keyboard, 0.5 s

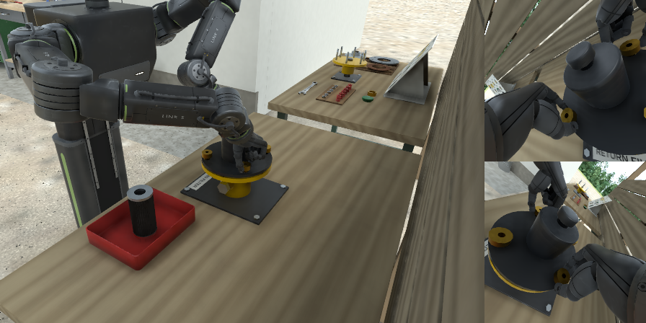R 25 437 713, -1 100 -2, 60 2 80, 11, tips 12 24 104, 13 58 105, 5 36 60, -9 34 54, -18 33 49. L -18 435 871, 0 100 1, -100 0 -10, 12, tips 14 -22 104, 13 -57 105, 5 -36 61, -8 -34 54, -18 -33 49. Base. Camera 572, 2 51 86, 100 -4 0

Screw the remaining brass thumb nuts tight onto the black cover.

R> w2 e49 x11 thumb 0 1 0 index 0 -2 0 middle 0 0 -3 ring 0 0 -3 little 0 0 -4 L> d1 e49 x12 thumb 0 -5 -2 index 0 6 -2 middle 0 0 -3 ring 0 0 -2 little 1 -1 -3
